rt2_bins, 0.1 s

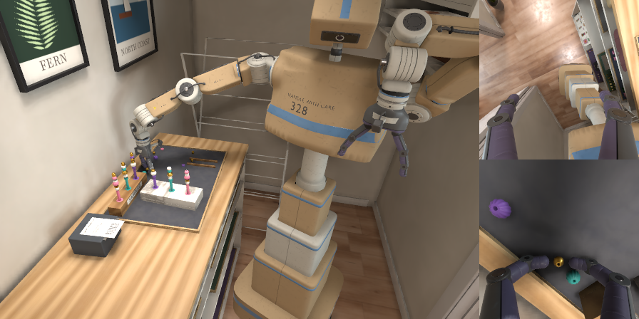R 340 -652 6, 0 0 -100, 32 95 0, 28, tips 0 -23 130, 0 22 130. L 334 237 419, 0 0 -100, 0 -100 0, 126, tips 0 75 146, 0 -74 147. Base. Camera 1030 307 806, -70 -46 -54, -57 82 4

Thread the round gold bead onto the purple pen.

0 128 128 128 128 128 128 198 128 128 128 128 128 128 128 128 128 128 128 128 0 128 128 128 128 128 128 128 128 128
